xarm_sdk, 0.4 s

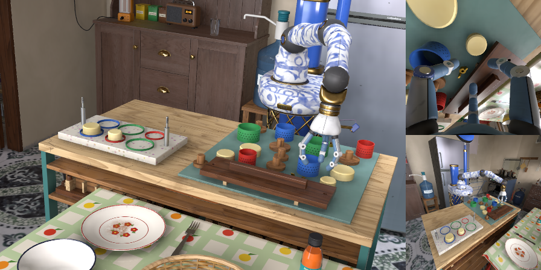R 661 278 88, 14 -1 -99, 99 3 13, 61, tips 0 -39 146, 33 19 146, -34 19 146. Base. Camera 2036 517 698, -84 -38 -38, -43 90 6
arm.set_servo_cartesian([660.5, 278.2, 88.3, 172.2, 1.1, 91.8])
arm.set_gripper_position(366)
arm.move_thumb(0.0, -38.6, 146.4)
arm.move_index(33.4, 19.1, 146.4)
arm.move_middle(-33.7, 19.0, 146.2)
base.move(0.0, 0.0, 0.0)

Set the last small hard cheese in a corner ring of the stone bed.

arm.set_servo_cartesian([654.0, 312.6, 69.7, 171.8, 0.3, 88.1])
arm.set_gripper_position(367)
arm.move_thumb(0.0, -37.7, 146.6)
arm.move_index(33.8, 19.1, 146.3)
arm.move_middle(-33.9, 19.0, 146.1)
